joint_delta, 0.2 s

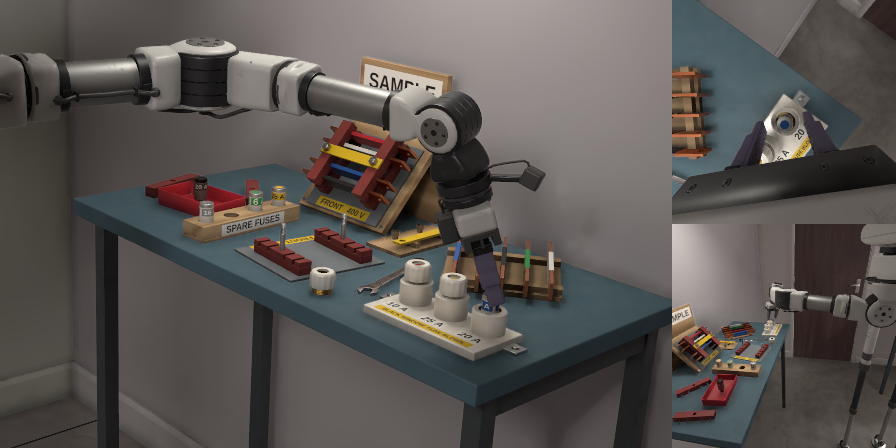R joints 27 92 93 71 98 72 -38, 564 -620 73, 15 -29 -94, -89 -46 0, 52. Torso joints 653. Camera -738 -1014 573, 86 41 -30, 44 -89 5

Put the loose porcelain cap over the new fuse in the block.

R468521479533468540428500
